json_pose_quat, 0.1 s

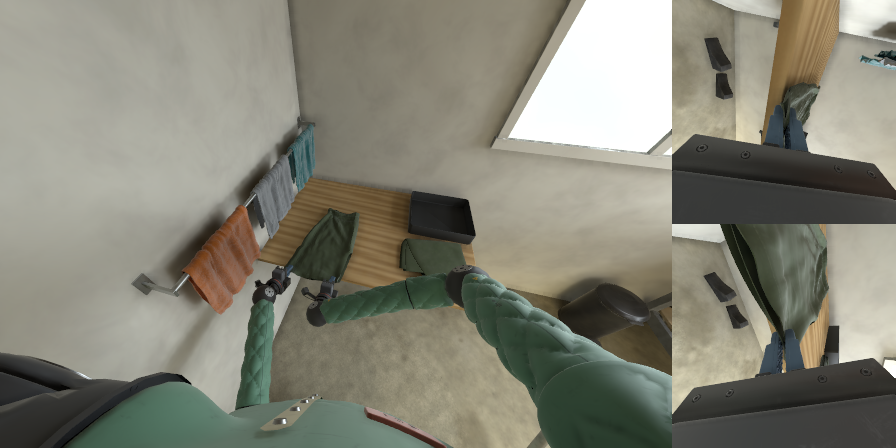R 648 108 793, 91 -10 -40, 40 -4 92, 6. L 677 313 795, 90 -16 -39, 39 -6 92, 5. Base. Head 9 46. Camera 140 14 1693, 69 10 -72, 15 -99 0
{"right": {"position": [0.648, 0.108, 0.793], "rotation": [0.408, 0.622, 0.559, 0.366], "gripper": 0.006}, "left": {"position": [0.677, 0.313, 0.795], "rotation": [0.424, 0.638, 0.539, 0.351], "gripper": 0.005}, "base": [0.000, 0.000, 0.000], "head": [0.152, 0.798]}

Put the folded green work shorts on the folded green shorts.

{"right": {"position": [0.644, 0.108, 0.798], "rotation": [0.377, 0.642, 0.577, 0.337], "gripper": 0.005}, "left": {"position": [0.674, 0.313, 0.800], "rotation": [0.385, 0.652, 0.564, 0.329], "gripper": 0.000}, "head": [0.151, 0.800]}
